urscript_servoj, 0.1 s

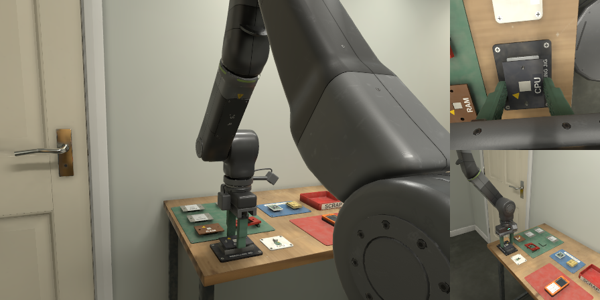R joints -15 49 93 0 38 92, 535 62 856, 0 0 -100, -97 -24 0, 49. Torso joints 495. Camera -103 189 1177, 98 -14 -17, -14 -99 3
servoj([-0.2674, 0.8556, 1.6248, -0.0016, 0.6628, 1.5994])
rq_move(141)
set_torso([0.495])

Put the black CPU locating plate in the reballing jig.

servoj([-0.2646, 0.8644, 1.6275, 0.0076, 0.6474, 1.5895])
rq_move(161)
